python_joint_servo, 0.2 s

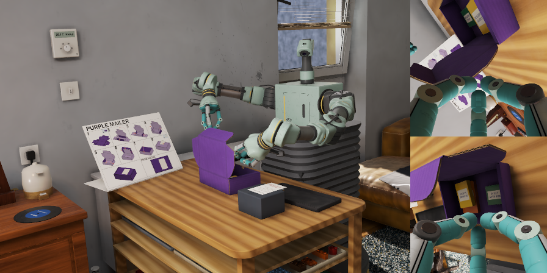R joints 106 49 -88 115 -103 74 8, 507 -117 964, 33 48 -81, -66 -50 -57, 6, tips 0 -11 147, 9 6 146, -10 5 147. L joints 80 34 -56 39 -98 122 55, 621 223 916, -6 -86 -50, 4 50 -87, 6, tips 0 11 147, 9 -6 146, -9 -5 146. Torso joints 206. Base. Camera 1606 1416 1312, -56 -81 -20, -81 58 -6
right.servo_j([1.856, 0.858, -1.543, 2.011, -1.795, 1.287, 0.131])
right.gripper.move(0.006)
right.move_thumb(0.000, -0.011, 0.147)
right.move_index(0.009, 0.006, 0.146)
right.move_middle(-0.010, 0.005, 0.147)
left.servo_j([1.400, 0.594, -0.985, 0.681, -1.717, 2.129, 0.958])
left.gripper.move(0.006)
left.move_thumb(0.000, 0.011, 0.147)
left.move_index(0.009, -0.006, 0.146)
left.move_middle(-0.009, -0.005, 0.146)
torso.move(0.206)
base.move(0.000, 0.000, 0.000)

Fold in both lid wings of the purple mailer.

right.servo_j([1.634, 0.973, -1.430, 1.730, -1.380, 1.254, -0.242])
right.move_index(0.010, 0.005, 0.147)
left.servo_j([1.379, 0.593, -0.957, 0.743, -1.705, 2.082, 1.028])
left.move_middle(-0.010, -0.006, 0.146)
